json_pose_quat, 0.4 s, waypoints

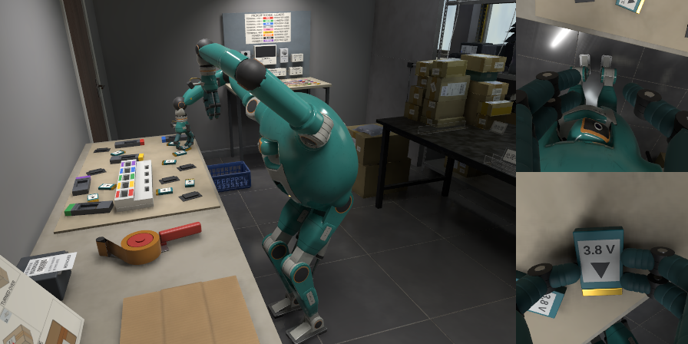R 368 -564 17, 1 1 -100, -83 -56 -1, 32, tips 0 -26 130, 12 23 131, -12 23 131. L 370 -41 308, 0 0 -100, 0 -100 0, 38, tips 0 28 145, 12 -27 146, -12 -27 146. Base. Camera 789 1297 637, -38 -84 -38, -90 42 -3
{"right": {"position": [0.368, -0.564, 0.017], "rotation": [0.005, -0.883, 0.469, -0.003], "gripper": 0.032, "thumb": [0.000, -0.026, 0.130], "index": [0.012, 0.023, 0.131], "middle": [-0.012, 0.023, 0.131]}, "left": {"position": [0.370, -0.041, 0.308], "rotation": [0.000, 1.000, 0.001, 0.000], "gripper": 0.038, "thumb": [0.000, 0.028, 0.145], "index": [0.012, -0.027, 0.146], "middle": [-0.012, -0.027, 0.146]}, "base": [0.000, 0.000, 0.000]}

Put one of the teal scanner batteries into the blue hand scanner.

{"right": {"position": [0.369, -0.573, 0.030], "rotation": [0.005, -0.894, 0.448, -0.003], "gripper": 0.017, "thumb": [0.000, -0.020, 0.128], "index": [0.012, 0.018, 0.129], "middle": [-0.012, 0.018, 0.129]}}
